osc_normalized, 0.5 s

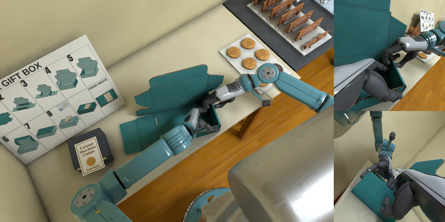R 429 -93 51, 11 55 -83, 16 81 56, 13, tips 17 27 107, 17 66 108, 6 43 74. L 379 -70 37, -31 -64 -70, -95 23 22, 78, tips 20 -16 126, 21 -107 124, 4 -110 125. Base. Camera 130 179 900, 39 -14 -91, -47 -88 -6

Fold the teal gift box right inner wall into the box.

[0.007, 0.019, 0.018, 0.000, 0.000, 0.000, 0.74, 0.006, 0.005, -0.006, 0.000, 0.000, 0.000, 0.000, 0.000, 0.000, -0.030, -0.056, 0.046, 0.000, 0.000, 0.000, -0.28, 0.000, 0.000, 0.000, 0.000, 0.000, 0.000, 0.000, 0.000, 0.000, 0.000, 0.000, 0.000]
